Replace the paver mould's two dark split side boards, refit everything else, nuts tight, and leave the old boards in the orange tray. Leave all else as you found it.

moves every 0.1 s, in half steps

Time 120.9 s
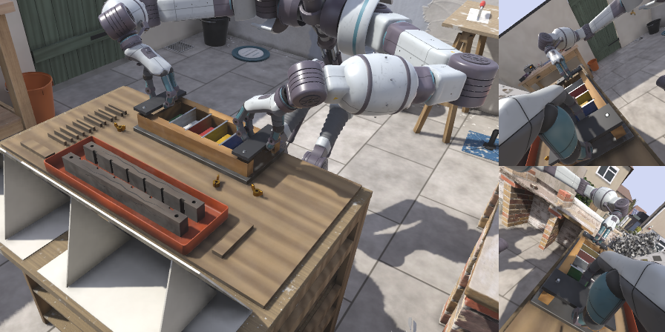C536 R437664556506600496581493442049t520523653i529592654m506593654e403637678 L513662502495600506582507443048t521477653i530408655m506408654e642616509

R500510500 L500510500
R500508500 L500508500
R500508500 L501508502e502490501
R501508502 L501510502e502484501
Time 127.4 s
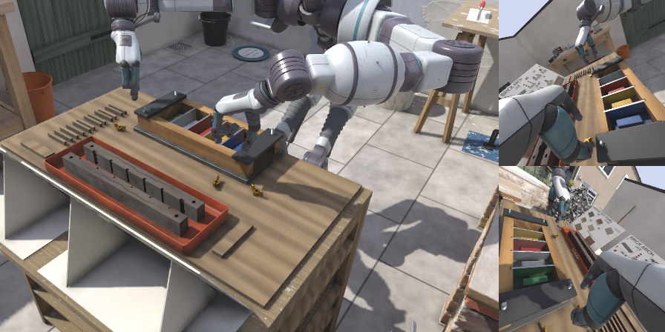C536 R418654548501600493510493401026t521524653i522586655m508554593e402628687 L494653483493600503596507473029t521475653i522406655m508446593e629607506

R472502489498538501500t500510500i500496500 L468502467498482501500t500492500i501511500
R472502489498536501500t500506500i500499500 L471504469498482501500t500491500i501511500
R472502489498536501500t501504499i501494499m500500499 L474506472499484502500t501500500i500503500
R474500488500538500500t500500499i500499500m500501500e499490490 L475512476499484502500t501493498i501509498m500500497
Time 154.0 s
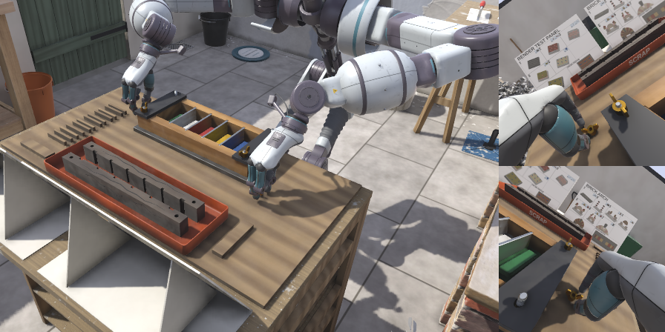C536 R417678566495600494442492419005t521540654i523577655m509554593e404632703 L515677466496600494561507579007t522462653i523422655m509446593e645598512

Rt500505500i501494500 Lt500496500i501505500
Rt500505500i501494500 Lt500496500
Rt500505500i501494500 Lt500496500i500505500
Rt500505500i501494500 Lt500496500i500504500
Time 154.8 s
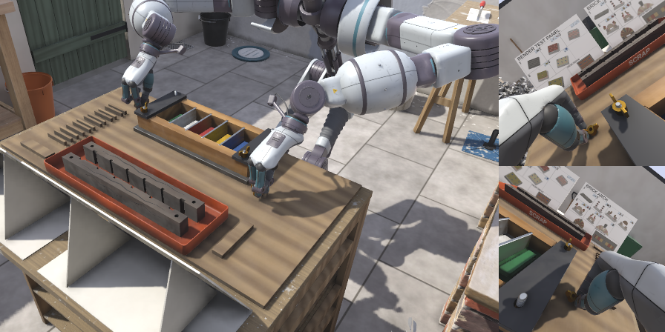C536 R417678566495600494442492419000t521546654i525565655m509554592e404632703 L515677466496600494561507579000t521454653i525432656m509446593e645598512

Ri502490495m500500496 Lt501496498i501505498m500500499
Rm500500496 Lt501490497i502510496m500501496
Rm500500496 Lt501486495i502513494
Rt503514495i502488495m500500496 Lm500500496
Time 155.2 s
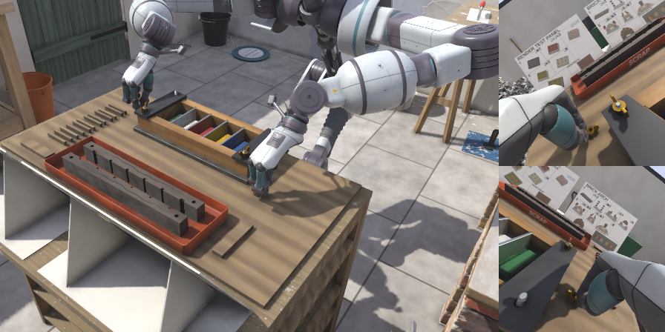C536 R417678566495600494442492419000t521549653i525568655m509554586e404632703 L515677466496600494561507579000t521452653i525434655m509447590e645598512

Li502513495m500500496
Ri502486495m500500496 Lt502487496m500500496
Lt502488496m500500496
R500498500t503512496m500500496 L499496498
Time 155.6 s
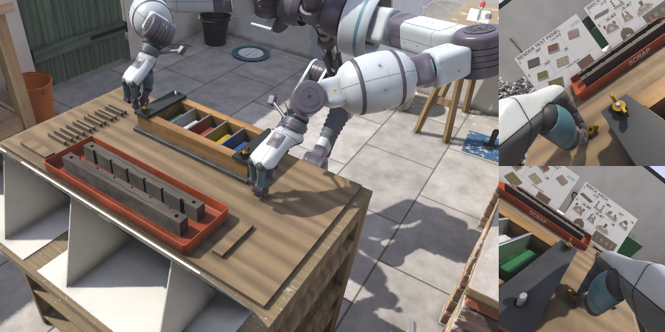C536 R417678566495600494442492419000t521549653i525568655m509554582e404632703 L515677466496600494561507579000t521452653i525433655m509446585e645598512

R500484500 L500474500m500500496
R500464500m500501498 L500444500
R500442500 L500414500m500500496
R501430502 L501400504
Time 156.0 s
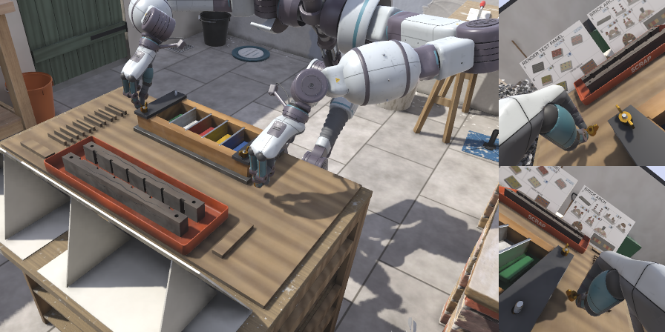C536 R417671566495600494442492419000t521549653i525568655m509555579e404630702 L515667466495600494561508579000t521452653i525433655m509446581e646594513

R501424502 L504404524m500499498e516468514
R504424501 L511422549500500500500
R521432502e497470488 L519454576500498500500m500498499
R543444507e498472484 L522484596500496500500
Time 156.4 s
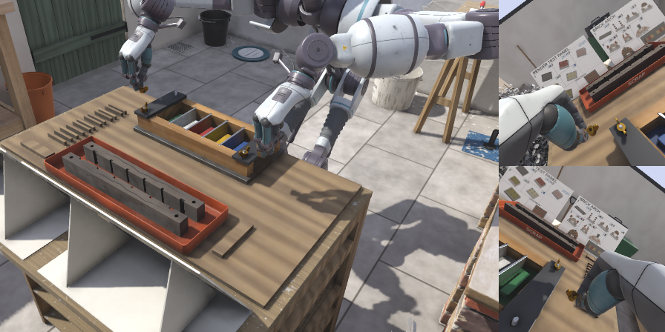C536 R418656566496600493442492419000t521549653i525568655m509555579e403625700 L517651476495600494561508579000t521452653i525433655m509445579e651588516

R561466512 L525500605
R570488514 L523502606502496499500
R572498513 L523502606e517498510
R570500512502498499500 L522502604502496499500e515498508
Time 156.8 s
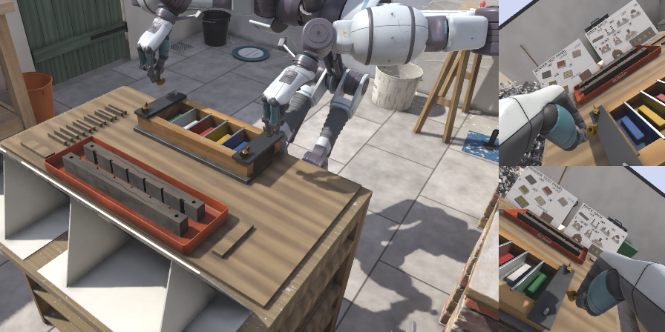C536 R432651569495600493441492419000t521549653i525568655m509555579e403623697 L522650498495600493558509581000t521452653i525433655m509444579e656587519

R558502509 L520502588e508498506
R544500509 L515500569501498498500
R524500504 L509500539
hold
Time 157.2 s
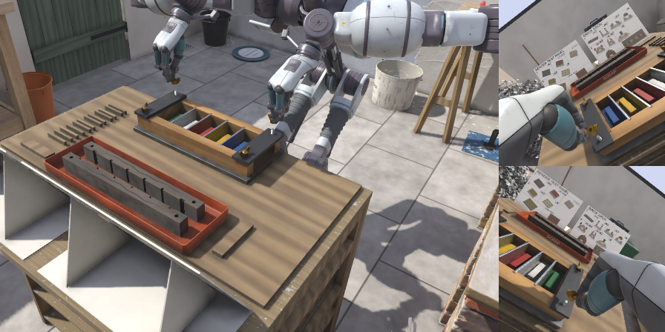C536 R442651571495600494442492419000t521549653i525568655m509555579e402623694 L526650513495600493557509582000t521452653i525433655m509444579e658586520

hold
hold
hold
R501500502
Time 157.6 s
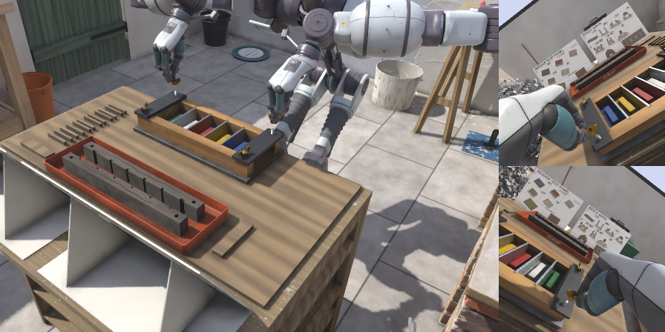C536 R442651570496600494442493419000t521549653i525568655m509555579e402623693 L526651513496600494557508582000t521452653i525433655m509444579e658586520

hold
hold
hold
R502508501 L500508500
R503518503 L501518502
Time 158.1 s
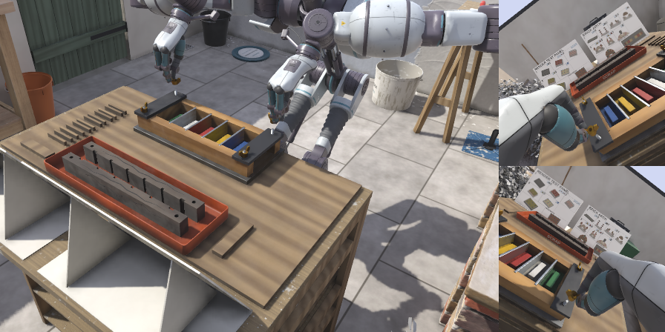C536 R442652571496600494442493419000t521549653i525568655m509555579e402623694 L526651513496600494557508582000t521452653i525433655m509444579e658586520

R503522503 L501524502
R501522502 L498522501t503488496
R500516500 L500516500
R498510499 L500510500
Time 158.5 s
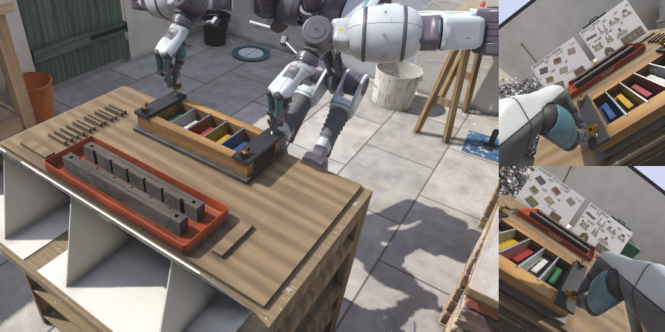C536 R443656571496600494442493419000t521549653i525568655m509555579e402625694 L526656513496600494557508582000t521452653i525433655m509444579e657588519

R498506499 L501506498
R498506499 L499506496
R498506501 L499508498
R500506500 L500506500
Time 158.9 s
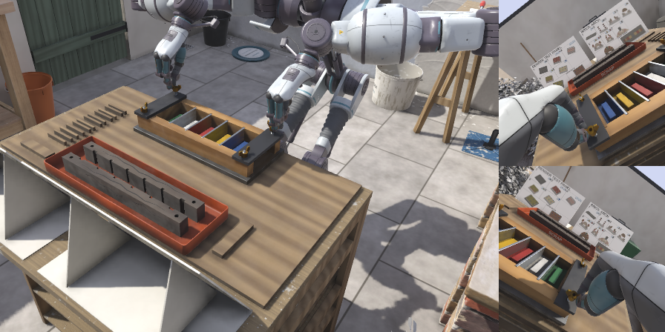C536 R442658571496600494442493419000t521549653i525568655m509555579e402626695 L526657512496600494557508582000t521452653i525433655m509444579e657588519

hold
L500500500
hold
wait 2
R500506500 L500506500
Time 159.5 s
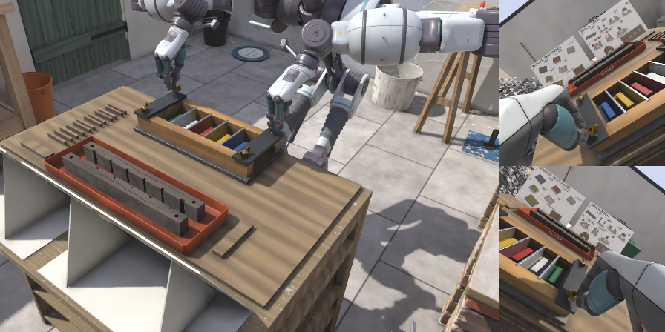C536 R442658571496600494442493419000t521549653i525568655m509555579e402626695 L526657513496600494557508582000t521452653i525433655m509444579e657588519

R500510500t503509497i502489496 L500510500t502490497i501510497
R500508500t501503499i501496499 L500508500t501497499i501503499
Rt500499500i500501500 Lt500501500i500499500
hold
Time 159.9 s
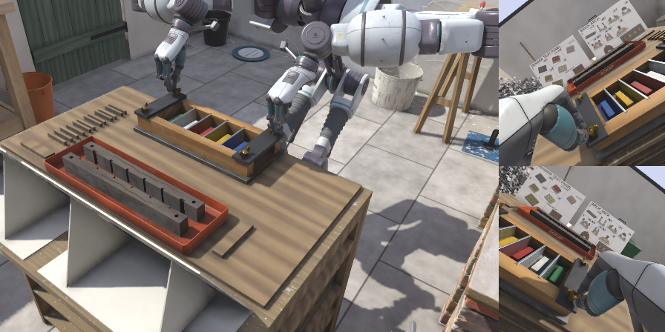C536 R442660571496600494442493419000t521548653i525569655m509555579e403627695 L526659513496600494557508582000t521453653i525433655m509444579e657589519

Ri500501500
Rt500499500i500501500 Lt501501500i500499500
Rt500497500i499503500 Lt500503500i499497500
Rt500492500i499507499m500500502 Lt501507500i499491500m500501503
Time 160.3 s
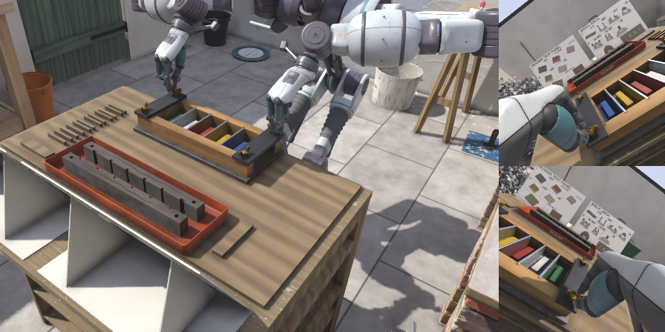C536 R442660571496600494442493419000t521546653i525570655m509555579e403627695 L526659513496600494557508582000t521455653i525431655m509444579e657589519

Rt501492500i499507500m500500505 Lt500508500m500502505
Rm500497507 Lt500505500m500501509
Rm500499509 Lm500499506
Rm500500505 Lm500500504
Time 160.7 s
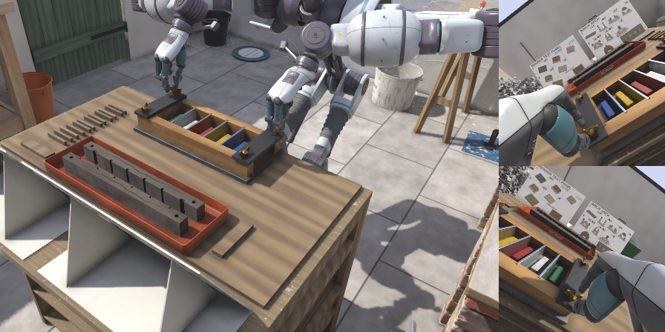C536 R442660571496600494442493419006t522539653i524577655m509553586e403627695 L526659512496600494557508582007t521462653i524423655m509445587e657589519

Ri500501500m500501505 Lt500501500i500498500m500500503
R504498499501500498500t499495501i499505500 L494496508502500499500t500505500i499495500m500500503
R510494499503500497500t500492500i499508499m500500503 L490494517505500496500t500508500i499492500m500500503
R514496498505500496500t500489500i499510499m500500502 L487496520505500496500t500511500i498490500m500500503
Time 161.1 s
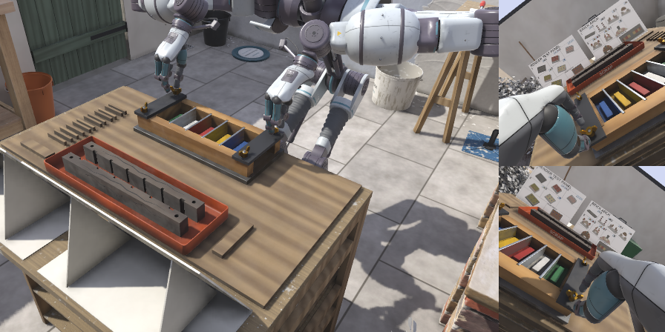C536 R443659571497600495442494419012t521535653i523581655m509554591e402627694 L525658514497600495557506582013t521466653i523418655m509445590e655587518

R514502498505500496500t500489500i498511500 L489500520505500496500t500511500i498489500
R513504496505500496500t500488500i499511500e500492484 L489504520507500496500t500511500i499489499m500500502e479496493
R512504499505500496500t500489500i499511500 L489504522507500496500t500511500i499489499
R506502507t500492500 L493502521i500493500
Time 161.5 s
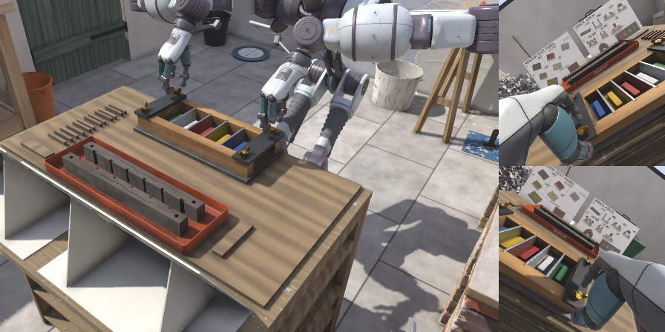C536 R446660571499600499442499419033t521521653i522595654m509554592e402625690 L522659519499600500557500582033t521479653i522405654m509446593e650586517

R498502515 L498500523
R496500524502500499500 L504500528
R496500530 L506500529
R503500532 L514500529
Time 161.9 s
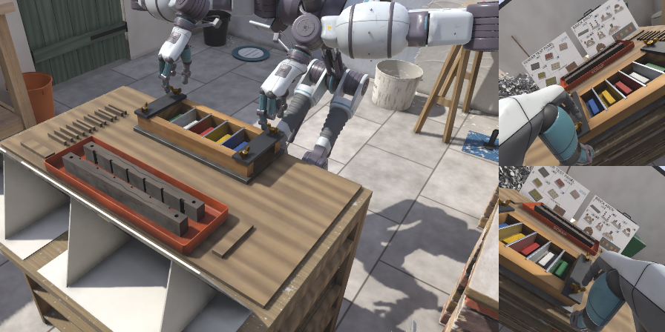C536 R446660575500600500442500419039t521517653i521599654m509554592e402625695 L523659524500600500557500582039t521483653i522401655m509445593e649584517

R511500534 L523500529
R521500532 L531500521
R530500525 L535500513
R535500513 L536500503i500504500e538522510
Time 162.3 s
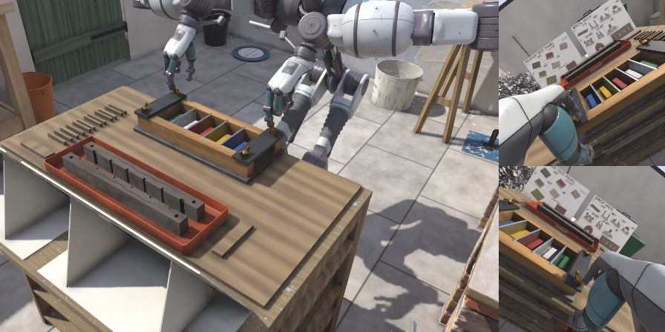C536 R450660582500600500442500419041t521517653i521602654m509554592e403625699 L528659529499600500557500582041t521483653i522398655m509445593e654585519

R536500503i500496500 L535500490
R532500489 L527502478i499504499
R528500480i501496501 L517500470
R517500470e497496459 L503500466
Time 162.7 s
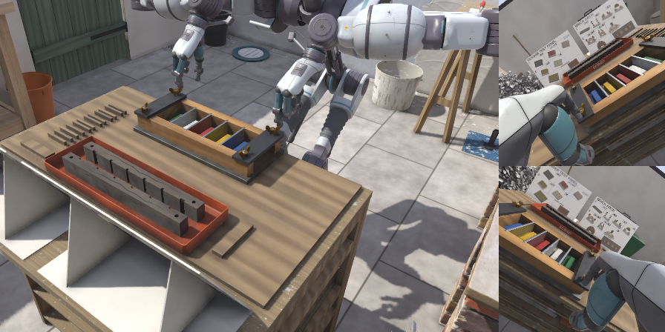C536 R456660581500600500441500419039t521517653i521598655m509554592e402626693 L534659526499600500557500582038t521484653i522405654m509445593e662589521

R505500465i501499500 L490502465i498497500
R493502467 L480502472
R484504471i501503500 L474502480i499495501
R473502478 L469502492i499494501
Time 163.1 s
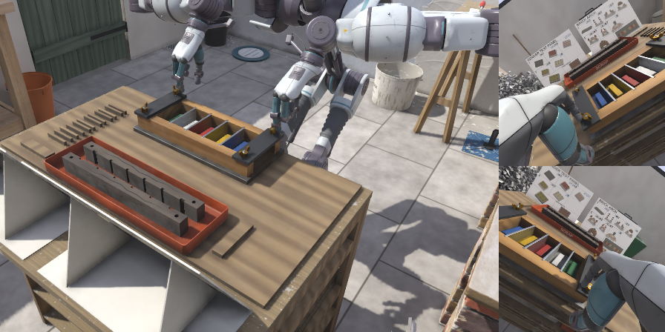C536 R456660574500600500442500419037t521517653i522594654m509554592e402625687 L531659520500600500557500582038t521484653i521404654m509445593e659588520

R470502488i500506500 L465502501
R466502499i499506500 L468502513i499496500
R468500511i498506500 L475500523i500497500e468492490
R473498522 L486500531
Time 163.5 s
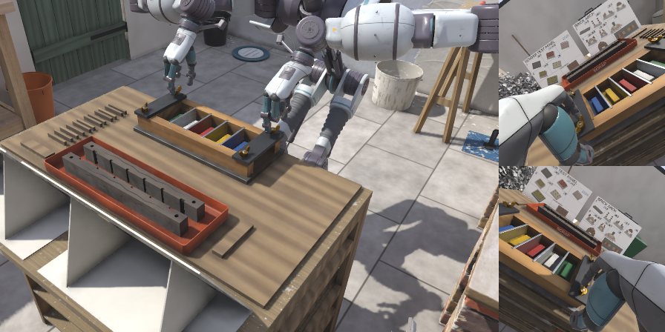C536 R449660573500600500442500418039t521517653i522599655m509554592e402626691 L524659522500600500557500582041t521484653i520398655m509445593e652585518

R483500530 L495500535i500501500
R494500533 L507498533i501503500
R505500532i499499500e503492532 L516500529i501504500
R514500529i499497500e501490527 L527500522i501505500
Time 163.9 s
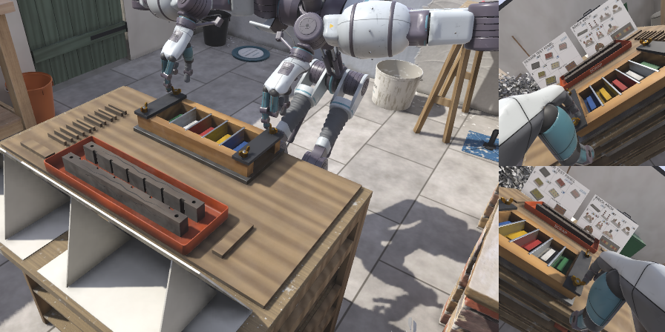C536 R447660579500600500442500418042t521517653i521604655m509554592e403625699 L525659528500600500557500582042t521484653i521396655m509445593e651584518

R523498523i500496500 L532500510i501506499
R530500512i500495499 L533500499i501507499
R534500503i501494499 L532500487
R533500491i501494500 L525500477i500504500
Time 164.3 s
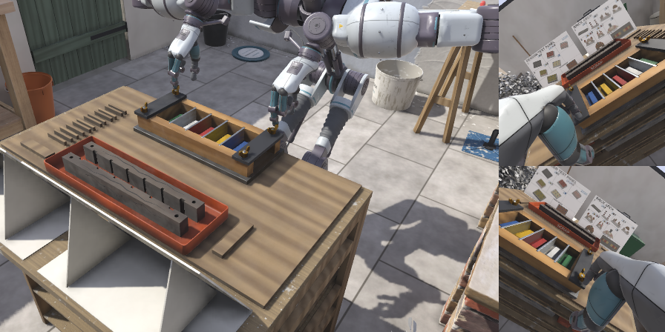C536 R453660583500600500442500419041t521517653i521601654m509554592e403625698 L531659529499600500557500582039t521484653i522402654m509445593e658587520

R528500480i501495500 L517502470
R519500472 L506502467i499500501e513516503
R509502466 L495502466i498498501
R497502466i501501500 L484502471i498496500
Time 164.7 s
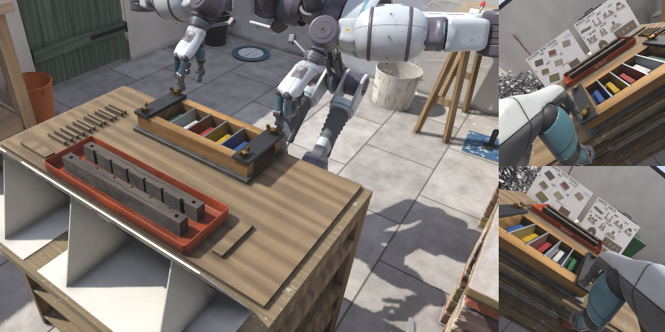C536 R457660578500600500442500419037t521517653i521595654m509554592e402626689 L533659523500600500557500582037t521484653i522406655m509445593e662590521

R487502468i500503501 L475500478i498494500
R477502477i500504501e499496498 L470500488i499493500
R469502486i500505501 L466502499i499493500
R466500497i500505500 L468502511i499494500
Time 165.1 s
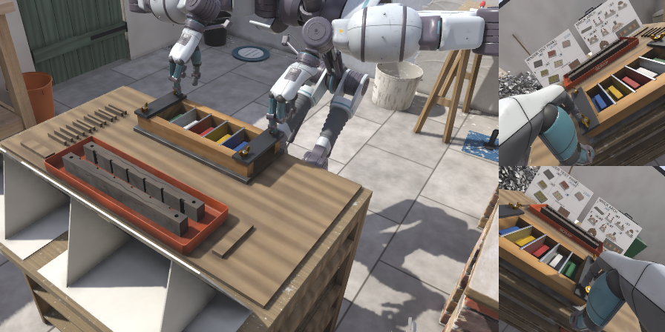C536 R453660573500600500442500419038t521517653i522596655m509554592e402625687 L528659520500600500557500582039t521483653i521401655m509445593e656587519

R468502505i499505500 L472502520i500496500
R479500506i499505500 L484500517
L494500508i501501500
hold
